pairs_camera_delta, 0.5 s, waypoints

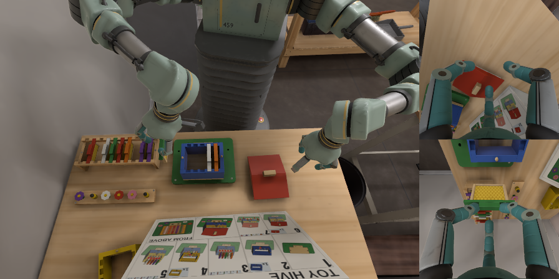R -149 4 580, -35 44 83, -45 70 -56, 37, tips 0 -28 147, 25 15 147, -19 11 145. L 298 68 632, 3 46 89, 90 38 -22, 59, tips 0 38 146, 33 -19 147, -33 -19 147. Base. Camera 705, -3 -46 -89

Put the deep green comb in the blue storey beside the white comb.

R: position x=+114 y=+8 z=-8 rotation rx=+0.0 ry=+0.2 rz=-0.1 grip=-15 thumb thumb_x=+0 thumb_y=+4 thumb_z=-1 index index_x=-5 index_y=-6 index_z=-2 middle middle_x=+0 middle_y=+0 middle_z=+0 | L: position x=+0 y=+0 z=+0 grip=+1 thumb thumb_x=+0 thumb_y=+0 thumb_z=+0 index index_x=+0 index_y=+0 index_z=+0 middle middle_x=+0 middle_y=+0 middle_z=+0 | base forward=+0 left=+0 turn_left=+0.0
